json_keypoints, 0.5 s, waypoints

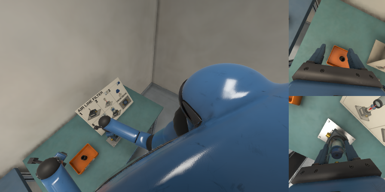R 436 -38 936, 0 0 -100, 88 -48 0, 48. L 461 286 1039, 44 24 -86, 47 -88 0, 69. Base. Camera 87 -48 1763, 46 -39 -80, -65 -76 0
{"right": {"points": [436.5, -37.6, 1056.0, 406.5, -21.5, 935.9, 466.3, -54.6, 936.0]}, "left": {"points": [408.2, 257.8, 1143.0, 482.3, 246.9, 1039.2, 440.6, 325.3, 1039.2]}, "base": [0.0, 0.0, 0.000]}

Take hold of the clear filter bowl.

{"right": {"points": [435.8, -38.5, 1056.8, 411.8, -7.6, 936.8, 460.8, -68.8, 936.9]}, "left": {"points": [408.1, 257.7, 1143.0, 482.3, 246.8, 1039.3, 440.6, 325.3, 1039.3]}, "base": [-0.1, 0.0, 0.000]}
